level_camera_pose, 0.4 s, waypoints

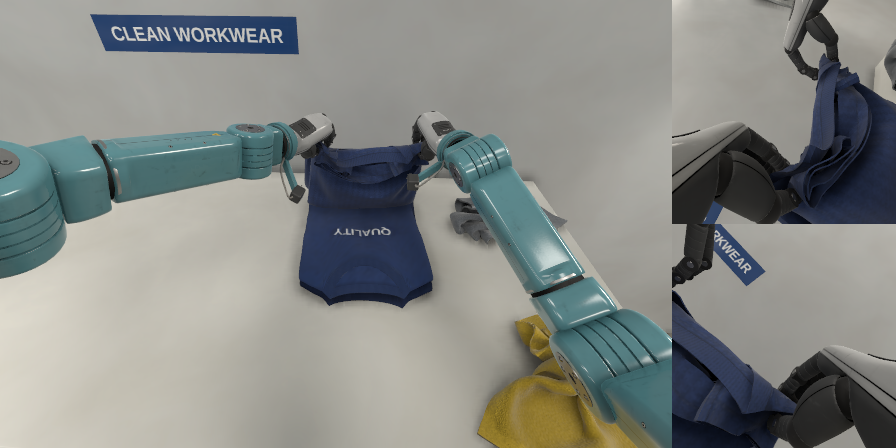R 176 325 607, 0 76 64, -14 -64 76, 5, tips 14 38 123, 21 58 124, 4 58 124. L -35 323 607, 6 72 69, -67 54 -51, 3, tips 15 -39 122, 21 -58 124, 4 -58 124. Base. Head 0 41. Camera 1351, 0 66 75, 100 0 0
R544581402500576564486436576005t500500500i500500500m500500500 L491581402506572569433554449003t500500500i500500500m500500500 B500500500 E500500

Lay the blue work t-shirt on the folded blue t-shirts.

R544583400501578562487439578000t503511496i500493497m500497499 L491582400506574567432553449000t501490496i499508497m500502499
